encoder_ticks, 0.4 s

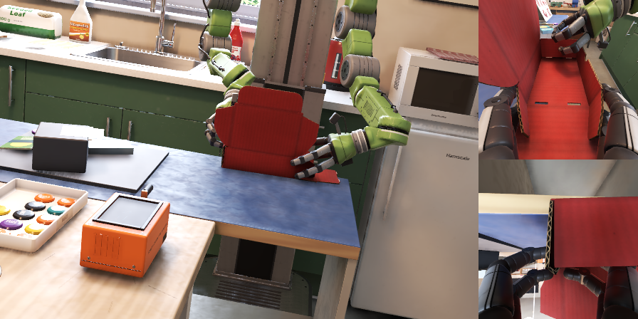R joints -24 -37 20 105 141 41 114, 466 -104 50, 85 7 -53, -8 100 0, 22, tips 18 -16 130, 18 22 131, -18 15 130, -18 -15 130. L joints 17 -17 47 49 100 -117 23, 439 78 31, 7 -89 -45, -100 -8 0, 123, tips 18 71 147, 18 -68 149, -18 -66 149, -18 67 149. Torso joints 807. Base. Camera 1889 55 452, -95 -8 -29, -13 98 14
1778,1626,2281,3243,3647,2512,3345,22,18,-16,130,18,22,131,-18,15,130,-18,-15,130,2242,1850,2581,2600,3188,717,2308,123,18,71,147,18,-68,149,-18,-66,149,-18,67,149,807,0,0,2048

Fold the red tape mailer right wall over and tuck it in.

1779,1626,2280,3242,3647,2511,3345,21,18,-15,131,18,22,131,-18,15,130,-18,-16,130,2242,1850,2581,2600,3189,717,2308,123,18,72,147,18,-69,149,-18,-68,149,-18,68,149,807,0,0,2048
